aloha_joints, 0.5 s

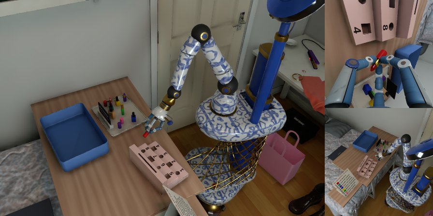R joints 36 26 37 138 -3 -17 9, 519 40 101, 61 21 -76, 78 -29 55, 12, tips 0 -14 146, 10 6 145, -14 8 146. Torso joints 524. Base. Camera 796 1110 1326, -22 -69 -69, -95 30 2
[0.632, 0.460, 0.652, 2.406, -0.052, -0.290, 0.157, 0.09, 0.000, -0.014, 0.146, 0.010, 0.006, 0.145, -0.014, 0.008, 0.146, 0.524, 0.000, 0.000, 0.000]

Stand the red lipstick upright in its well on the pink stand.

[0.220, 0.332, 0.405, 2.428, -0.115, -0.211, -0.264, 0.00, -0.001, -0.004, 0.141, 0.009, 0.005, 0.144, -0.004, -0.004, 0.139, 0.524, 0.000, 0.000, 0.000]
